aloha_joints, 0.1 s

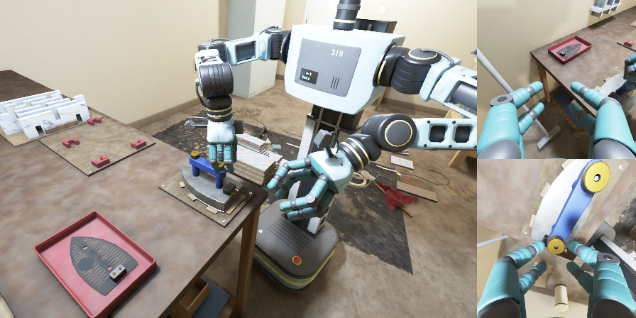R joints 84 14 -82 71 89 -92 -161, 518 -15 125, -8 9 -99, -79 -61 0, 32, tips 19 -24 131, 19 24 131, -19 24 131, -19 -23 131. L joints 71 73 -79 120 -124 36 -58, 563 200 179, 72 -39 -57, -48 -88 0, 39, tips 19 28 131, 19 -28 131, -19 -28 131, -19 28 131. Torso joints 697. Base. Camera 866 359 491, -60 -57 -57, -71 70 5
[1.245, 1.267, -1.373, 2.095, -2.162, 0.634, -1.014, 0.35, 0.019, 0.028, 0.131, 0.019, -0.028, 0.131, -0.019, -0.028, 0.131, -0.019, 0.028, 0.131, 1.459, 0.244, -1.438, 1.245, 1.546, -1.598, -2.806, 0.28, 0.019, -0.024, 0.131, 0.019, 0.024, 0.131, -0.019, 0.024, 0.131, -0.019, -0.023, 0.131, 0.697, 0.000, 0.000, 0.000]

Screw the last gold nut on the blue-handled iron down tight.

[1.245, 1.267, -1.373, 2.095, -2.161, 0.634, -1.014, 0.35, 0.019, 0.028, 0.131, 0.019, -0.028, 0.131, -0.019, -0.028, 0.131, -0.019, 0.028, 0.131, 1.457, 0.245, -1.434, 1.244, 1.549, -1.594, -2.796, 0.19, 0.019, -0.019, 0.131, 0.019, 0.018, 0.130, -0.019, 0.020, 0.131, -0.019, -0.019, 0.131, 0.697, 0.000, 0.000, 0.000]
